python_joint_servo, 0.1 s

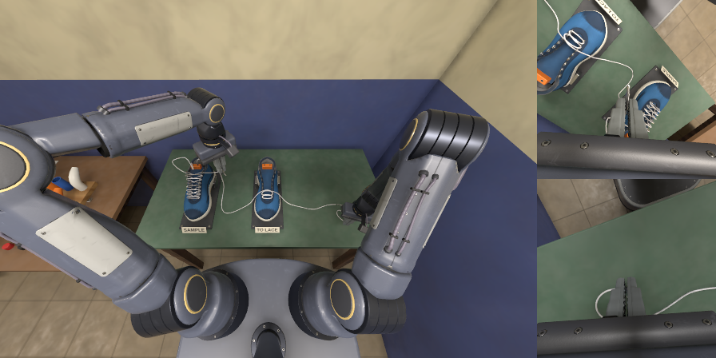R joints 1 40 -36 120 28 20 -41, 348 -337 68, 1 8 -100, 24 97 8, 3. L joints 10 21 37 98 -34 78 77, 424 157 341, 0 6 -100, -63 78 4, 4. Torso joints 579. Base. Head 0 54. Camera 46 0 803, 59 0 -81, 0 -100 0
right.servo_j([0.020, 0.703, -0.625, 2.088, 0.494, 0.345, -0.713])
right.gripper.move(0.003)
left.servo_j([0.171, 0.372, 0.647, 1.716, -0.594, 1.368, 1.339])
left.gripper.move(0.004)
torso.move(0.579)
base.move(0.000, 0.000, 0.000)
head.move(0.000, 0.942)

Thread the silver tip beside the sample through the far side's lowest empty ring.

right.servo_j([-0.044, 0.778, -0.583, 2.166, 0.658, 0.218, -0.517])
right.gripper.move(0.000)
left.servo_j([0.107, 0.421, 0.577, 1.774, -0.599, 1.263, 1.670])
left.gripper.move(0.000)
